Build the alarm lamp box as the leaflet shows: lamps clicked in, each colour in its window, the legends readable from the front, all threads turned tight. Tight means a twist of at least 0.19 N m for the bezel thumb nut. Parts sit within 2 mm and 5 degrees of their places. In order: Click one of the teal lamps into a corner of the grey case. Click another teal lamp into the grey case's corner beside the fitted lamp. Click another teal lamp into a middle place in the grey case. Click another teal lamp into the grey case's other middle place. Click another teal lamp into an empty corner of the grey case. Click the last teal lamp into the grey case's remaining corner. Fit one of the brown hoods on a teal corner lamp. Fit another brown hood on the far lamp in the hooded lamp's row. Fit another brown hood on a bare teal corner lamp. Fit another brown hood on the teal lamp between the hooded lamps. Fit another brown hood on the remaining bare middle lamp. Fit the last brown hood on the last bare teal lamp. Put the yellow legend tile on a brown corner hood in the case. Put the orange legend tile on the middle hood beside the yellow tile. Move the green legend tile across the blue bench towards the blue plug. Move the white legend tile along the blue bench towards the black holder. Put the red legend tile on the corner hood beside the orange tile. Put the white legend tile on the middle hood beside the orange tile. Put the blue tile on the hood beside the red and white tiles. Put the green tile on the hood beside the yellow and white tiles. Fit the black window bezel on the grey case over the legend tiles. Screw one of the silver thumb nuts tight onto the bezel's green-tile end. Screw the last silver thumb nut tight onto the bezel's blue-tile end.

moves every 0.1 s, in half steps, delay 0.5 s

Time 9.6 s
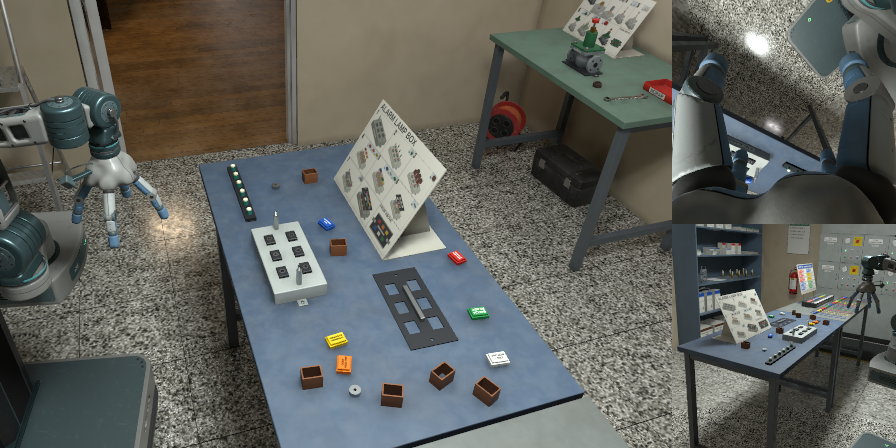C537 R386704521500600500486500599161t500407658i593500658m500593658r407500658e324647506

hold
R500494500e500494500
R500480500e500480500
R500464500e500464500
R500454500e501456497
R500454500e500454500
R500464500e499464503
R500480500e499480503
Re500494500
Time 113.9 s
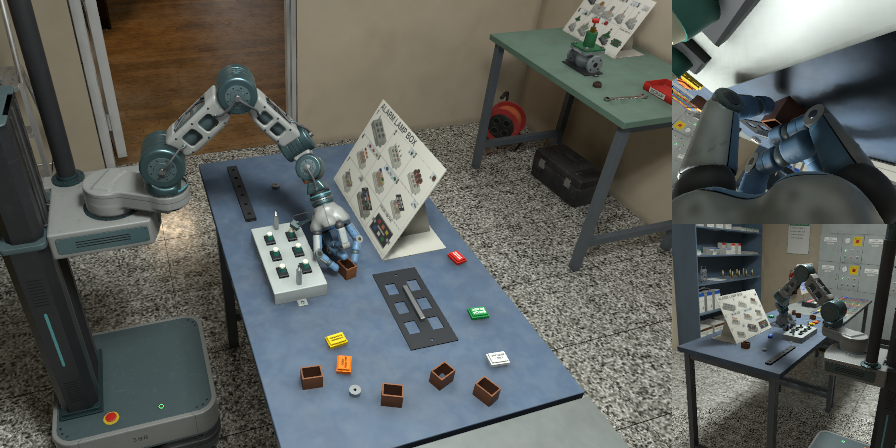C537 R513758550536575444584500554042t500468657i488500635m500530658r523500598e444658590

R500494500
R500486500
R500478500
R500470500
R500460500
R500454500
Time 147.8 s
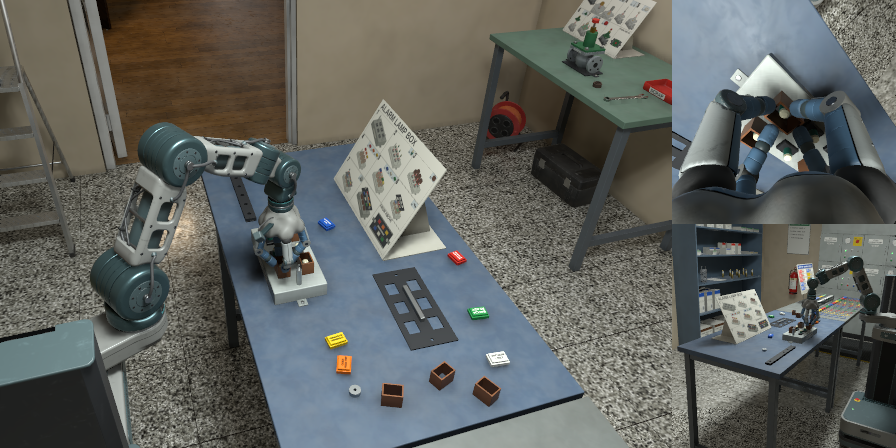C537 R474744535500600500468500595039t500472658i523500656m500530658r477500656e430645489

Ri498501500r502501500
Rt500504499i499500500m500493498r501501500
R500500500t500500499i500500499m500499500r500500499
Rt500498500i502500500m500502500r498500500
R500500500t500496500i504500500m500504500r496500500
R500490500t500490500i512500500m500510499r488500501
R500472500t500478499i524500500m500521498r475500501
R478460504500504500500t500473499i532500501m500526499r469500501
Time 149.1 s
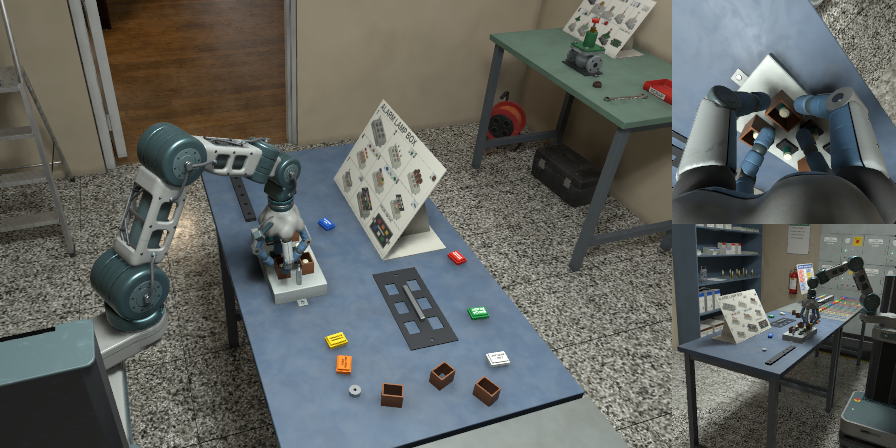C537 R474741535500600500469500595070t500456658i539500657m500545658r460500657e428643487

R399484516501520502500r499500500
R397486517501518502500
R399490516499518503500
R397492517498518501500
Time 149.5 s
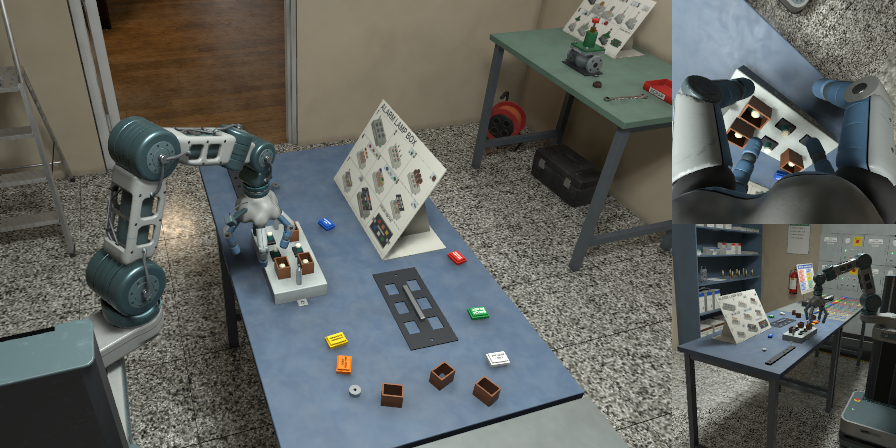C537 R456734537501600501480500598100t500441657i559500658m500560658r442500657e414639484

R396494515498518501500e460496491
R396496515501518502500e463496492
R401498515501518502500
R401498515499518503500
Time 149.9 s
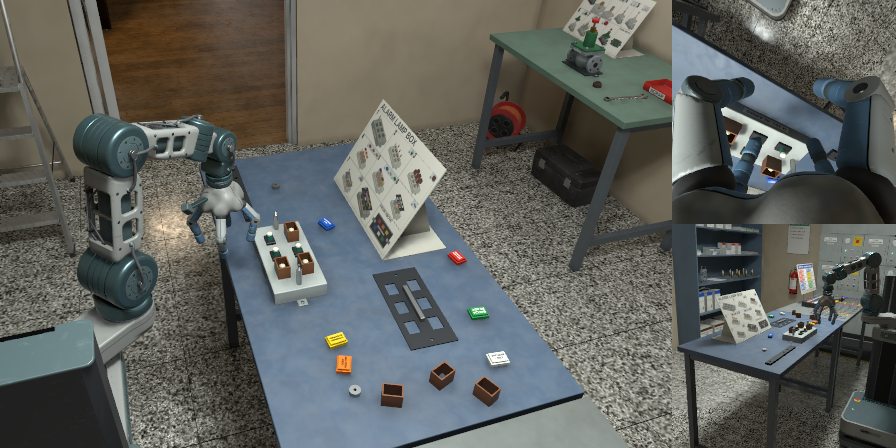C537 R434731540501600501495499600100t500441657i559500658m500560658r441500657e402637481

R409498513498518501500
R430500512500518500500
R457500508501514502500
R481500502
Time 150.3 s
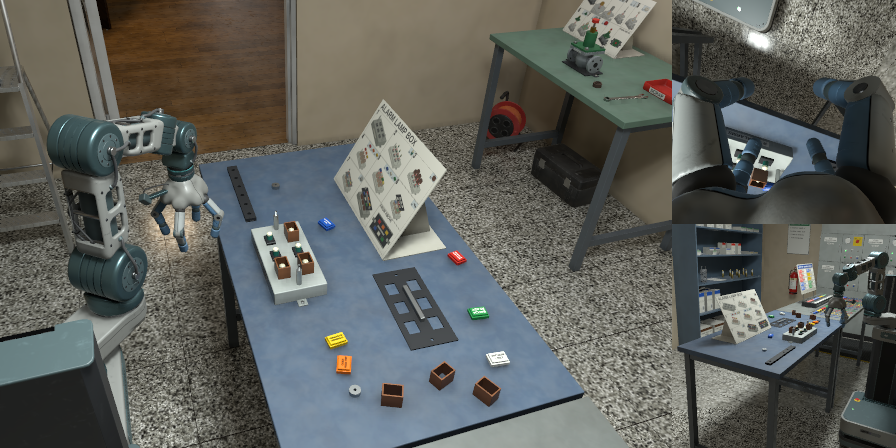C537 R412730543501600501509499600100t500441657i559500658m500560658r441500657e393636479

hold
R500500500500500500500
hold
hold
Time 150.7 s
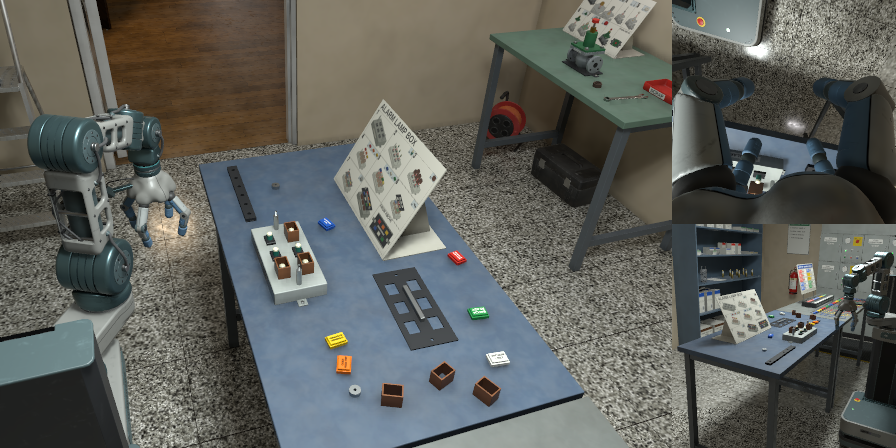C537 R395730546501600500522500598100t500441657i559500658m500560658r441500657e386636480

hold
B500500494
B500500482
B500500468
R504500498 B500500456
B500500446
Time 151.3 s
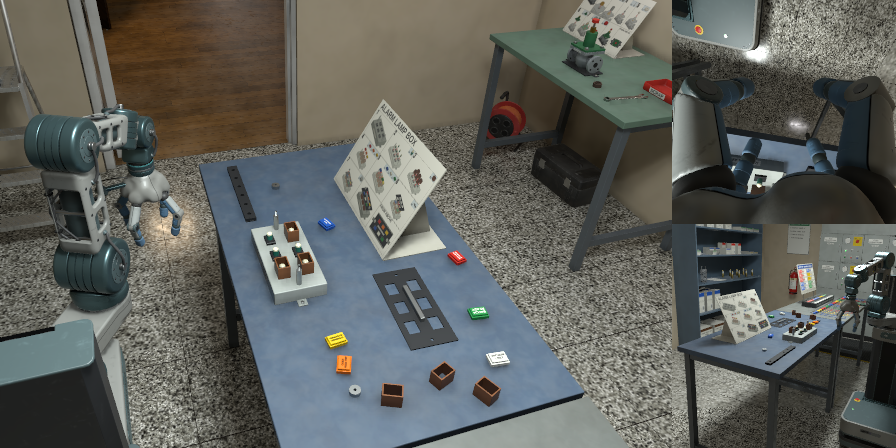C537 R394730546500600500524500597100t500441657i559500658m500560658r441500657e386636480

B500500438
R503500501 B500500432
B500500428
B500500426
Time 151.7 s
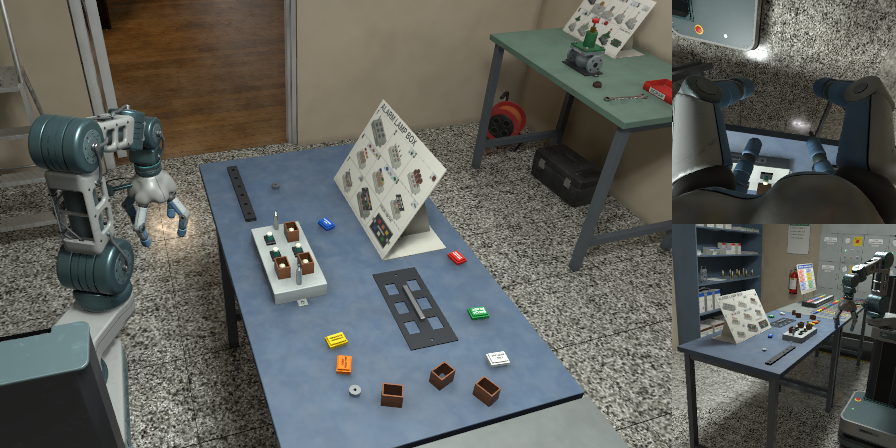C537 R402730545500600500530500595100t500441657i559500658m500560658r441500657e391636479

B500500426
B500500428
B500500432
B500500439
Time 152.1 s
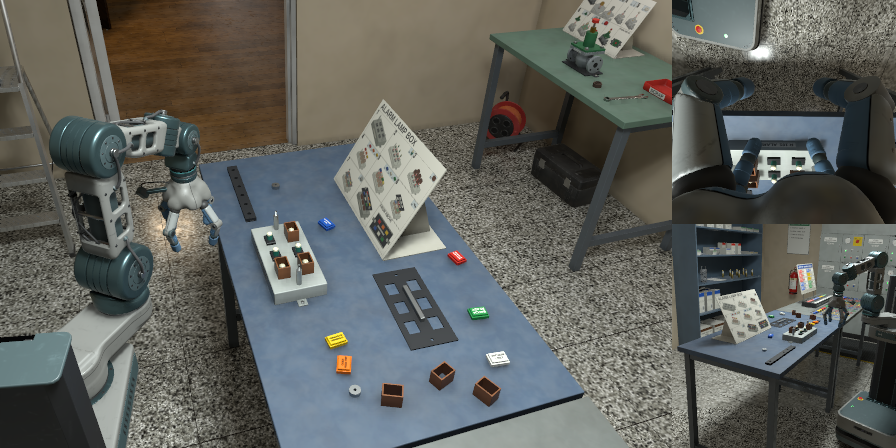C537 R426730538500600500548500588100t500441657i559500658m500560658r441500657e403636476

B500500448
R498500501 B500500458
B500500470
B500500482
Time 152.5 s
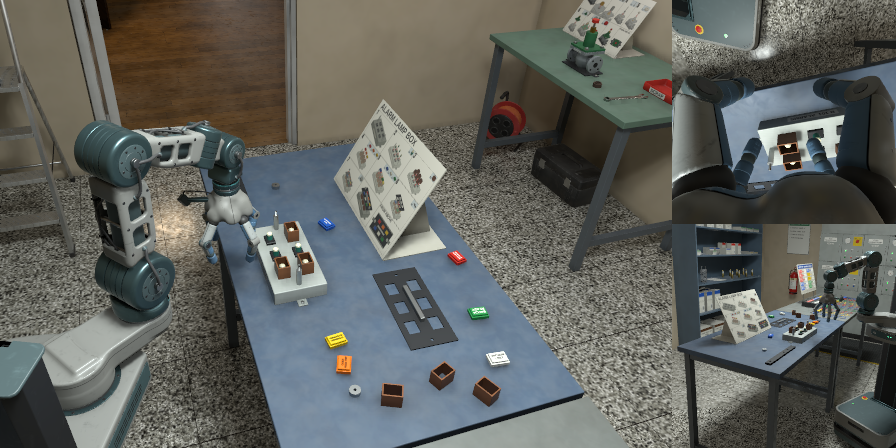C537 R451730526500600500566500575100t500441657i559500658m500560658r441500657e414636471

R498500501 B500500493
R496500502 B502500493
B504500485
R501500502 B506500474
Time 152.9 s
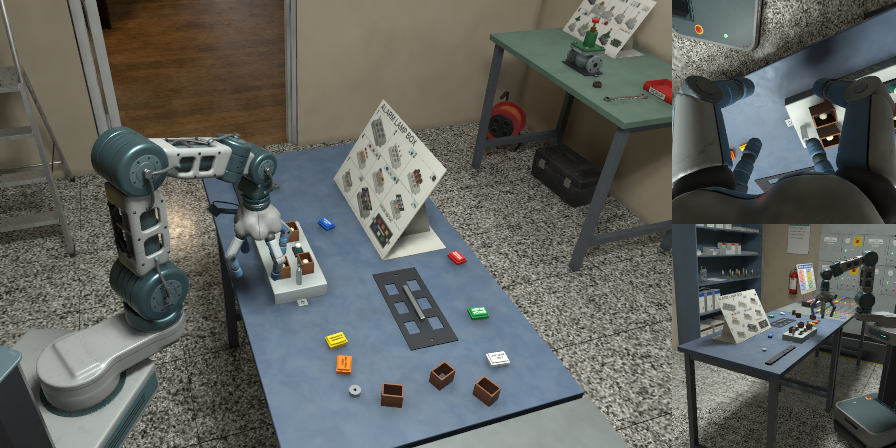C537 R465730514500600500577500564100t500441657i559500658m500560658r441500657e420636466

R504500498 B509500464
B511499455
B513499446
B515499440
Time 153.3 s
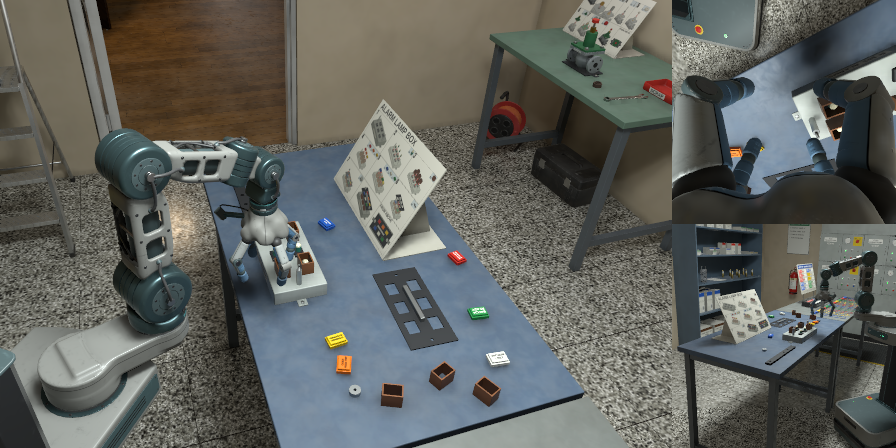C537 R468729512500600500579500561100t500441657i559500658m500560658r441500657e421636465

B517499435
R502500499 B518499429
B519499425
B519498423
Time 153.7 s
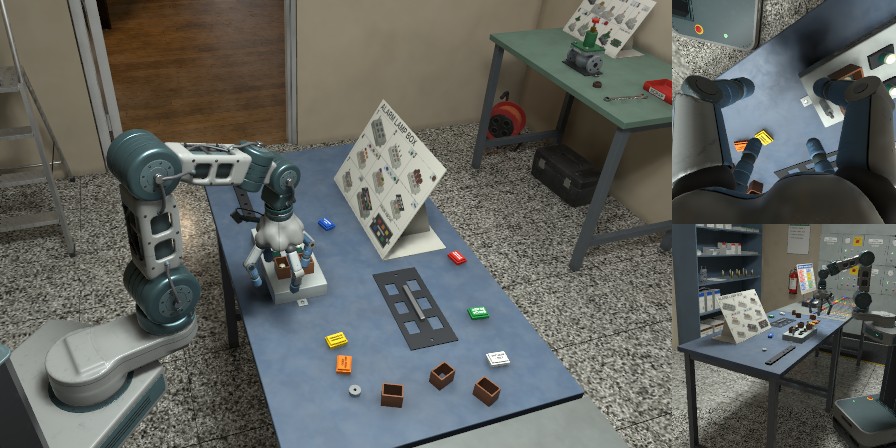C537 R480730505500600500586500551100t500441657i559500658m500560658r441500657e429636464

B519498422
B519498423
B519498425
B519499427
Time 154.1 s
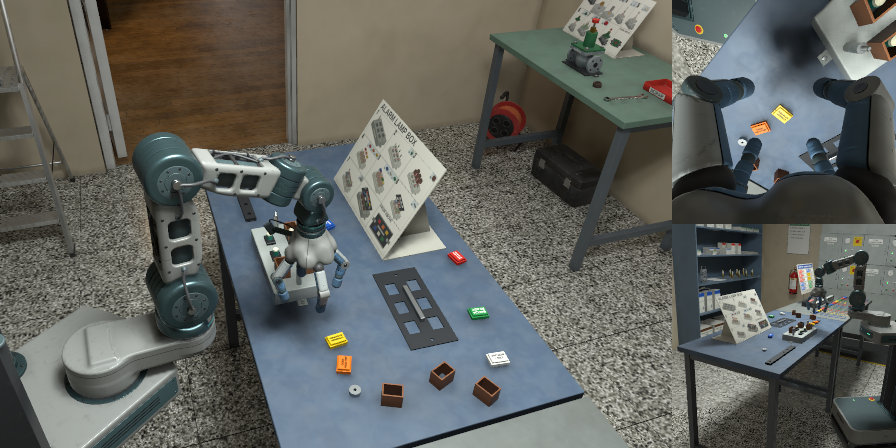C537 R498730489500600500595500532100t500441657i559500658m500560658r441500657e440636460

B518499431
B516499436
B514499442
B512499450
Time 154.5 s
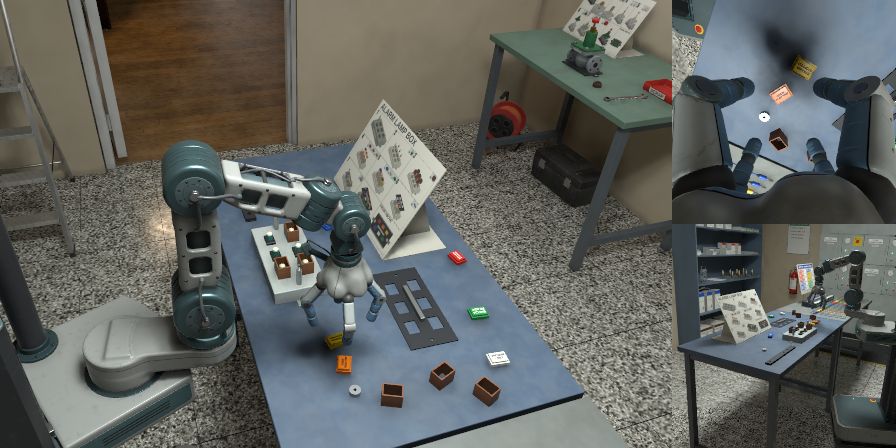C537 R514730467500600500600500508100t500441657i559500658m500560658r441500657e450636453

B511499457
R499500503 B509499466
B506499477
B503499487
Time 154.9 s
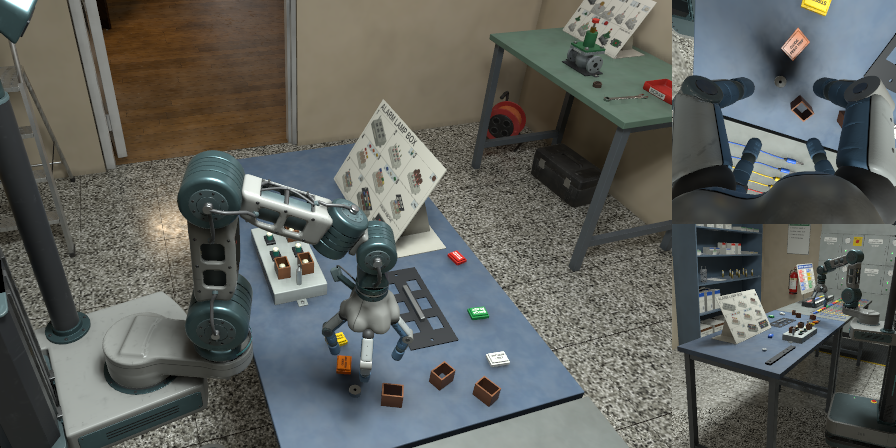C537 R524730446500600500599500488100t500441657i559500658m500560658r441500657e458636445

R499498503
hold
hold
hold
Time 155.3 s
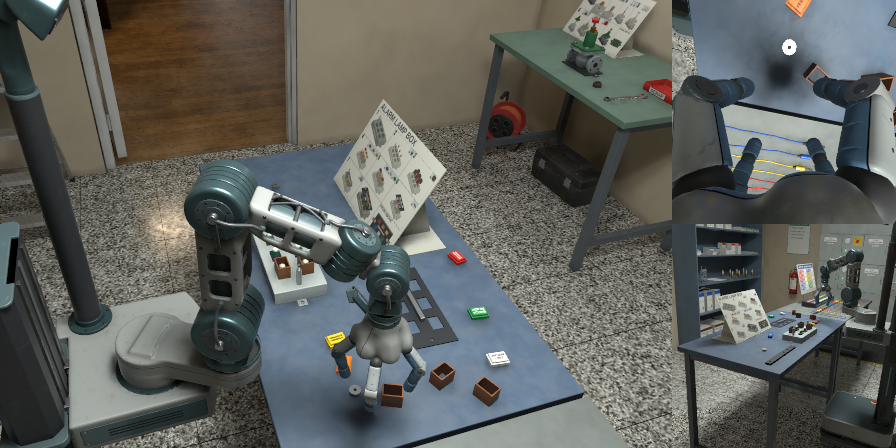C537 R527730432500600500597500475100t500441657i559500658m500560658r441500657e461636441

R513504523500496500500 B500500500
R529510546500490500500
R539536563500488500500
R540560565500488500500
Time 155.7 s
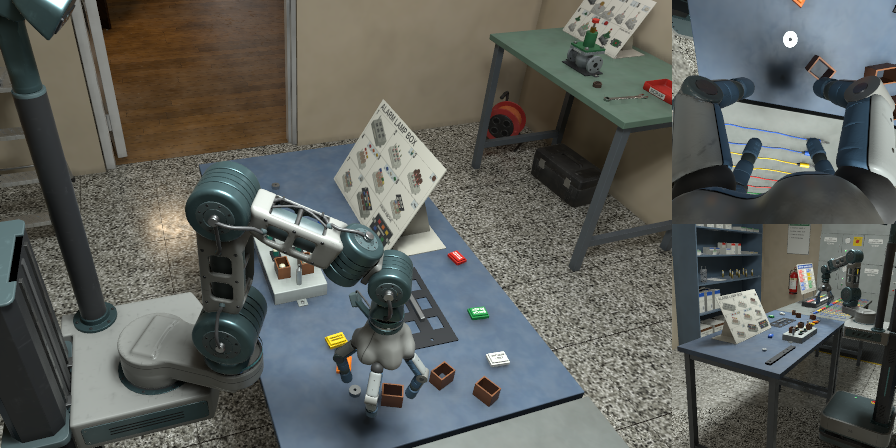C537 R527729431500600500597500474100t500441657i559500658m500560658r441500657e462636441

R532568551500488500500
R521560534500488500500
R511544517502490499500
R504528509501490497500
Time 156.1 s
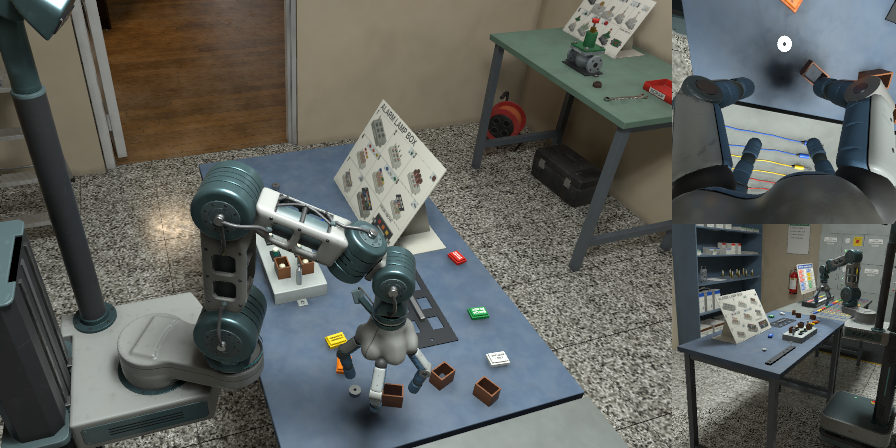C537 R531731437500600500598500478100t500441657i559500658m500560658r441500657e467636443

R502514504
hold
R500500500
hold
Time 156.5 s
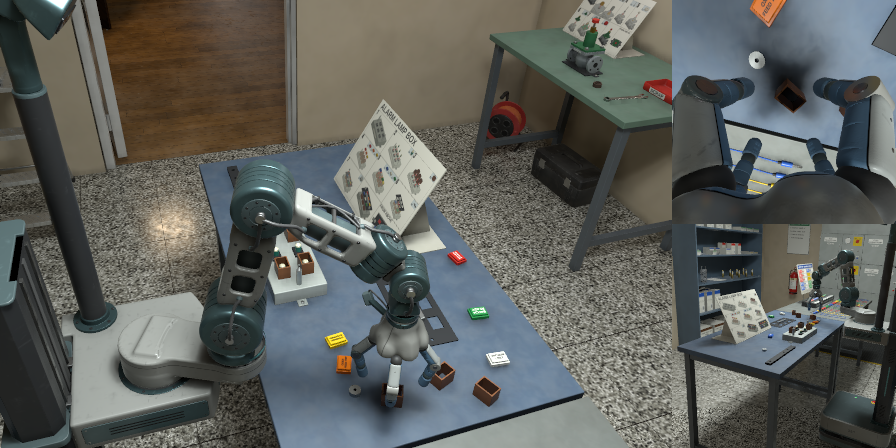C537 R537744447499600500599501487100t500441657i559500658m500560658r441500657e479638446

hold
R501518502t500512500i488500500m500488500r512500500
R502534504501500502500
R502540504t500512500i488500500m500488500r512500500
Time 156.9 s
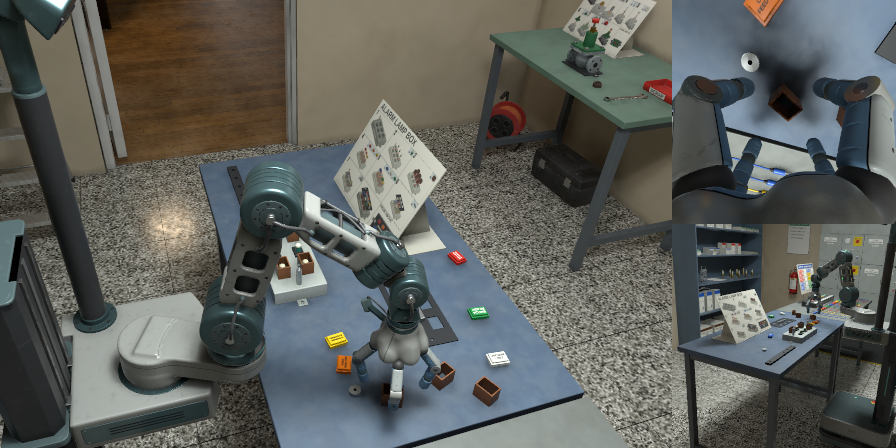C537 R537747448500600500600500490100t500441657i559500658m500560658r441500657e480639446

R501534502t500512500i488500500m500488500r512500500
R498524501t500512500i488500500m500487500r512500500
R500512500t500512500i487500500m500487500r512500500
Rt500512500i487500500m500487500r512500500
R500500500t500512500i487500500m500487500r512500500
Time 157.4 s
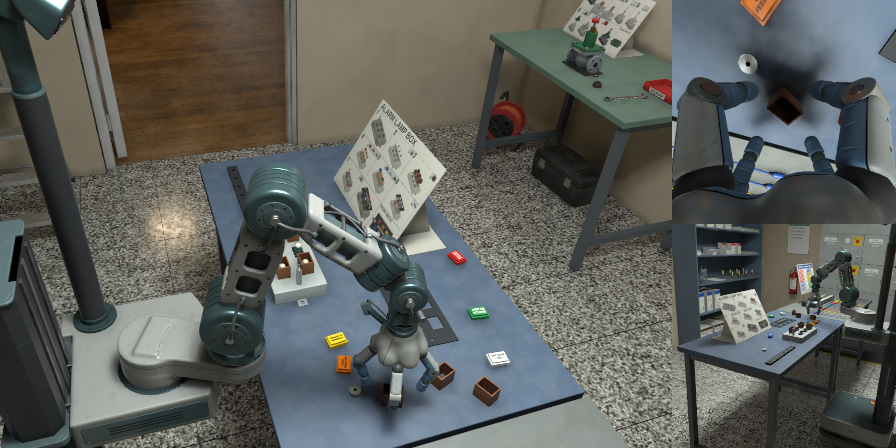C537 R538752448499600500600501490081t500451657i550500658m500551658r450500657e484640447

Rt500512500i487500500m500487500r512500500
Rt500502500i495500499m500494499r506500500
Rt500502498i498500498m500494497r502500498
R500500500t500504497i497500497m500491495r502500497
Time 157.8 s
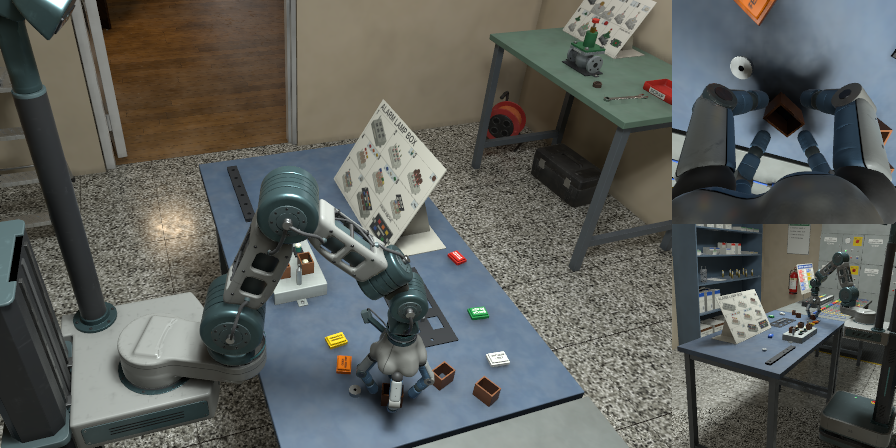C537 R538756448499600500600501490053t500465657i536500658m500537658r463500657e486641447

R497490504500502500500
R493478512500506500500t500508497i494500498m500489496r505500498
R483462533500514500500t500508498
R473450553500522500500
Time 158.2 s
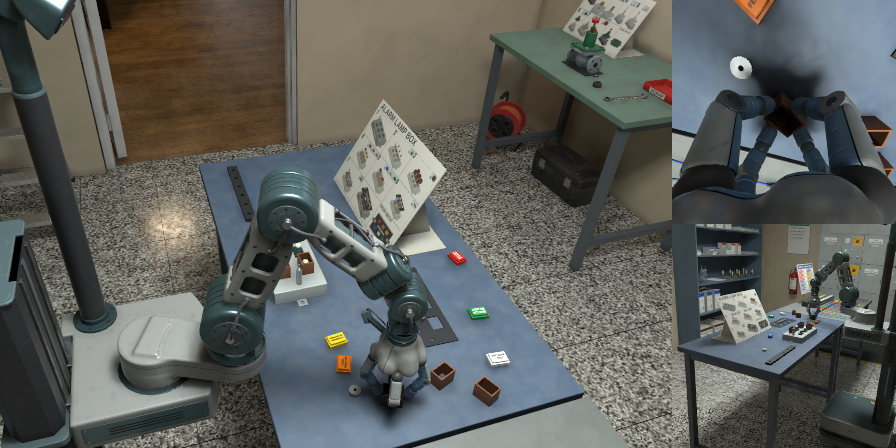C537 R538756448500600500600500490040t500471659i525500658m500531659r475500658e486641447

R466442572500526500500
R460442582500526500500
R457446585501526502500
R456450588501524502500
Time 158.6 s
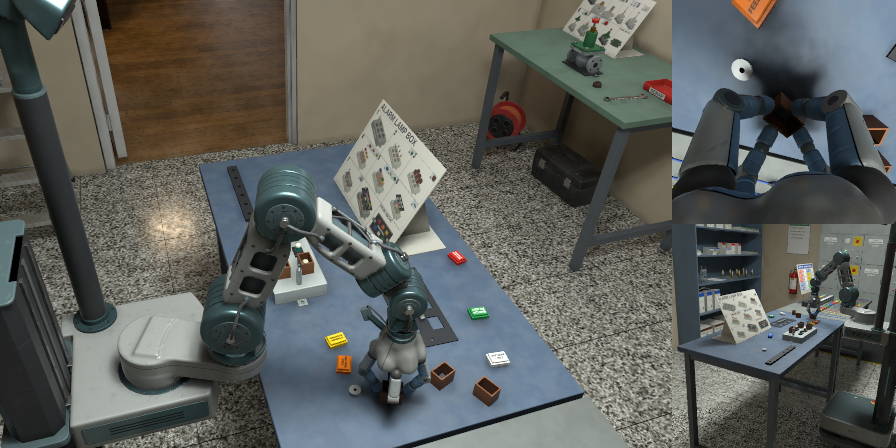C537 R537753450500600500599500487039t500471657i524500656m500530658r476500655e482639448

R455456591501524502500
R452462594501526502500
R453468596501526502500
R453474596501524502500
